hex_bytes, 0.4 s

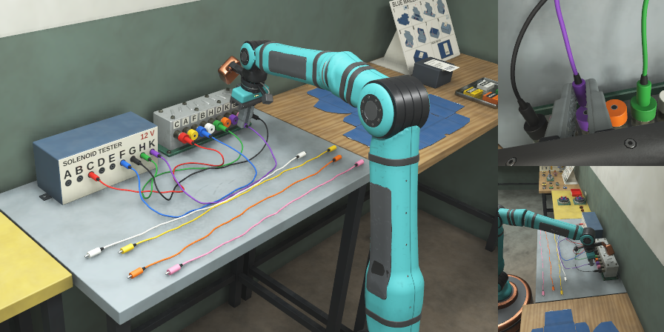R 36 799 1694, -12 99 12, -70 0 -72, 13. Camera 865, 3 49 87, 100 -6 0

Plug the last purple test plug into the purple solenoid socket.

7B87F9804800800800FF1
